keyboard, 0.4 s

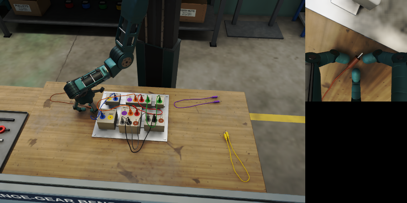R -341 1029 791, 0 100 0, -16 0 -99, 30, tips 0 -23 136, 20 12 136, -20 12 136. Base. Camera 1866, 0 77 63, 100 0 0

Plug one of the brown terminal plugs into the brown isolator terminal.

> x13 thumb 0 6 0 index -5 -3 0 middle 5 -3 0
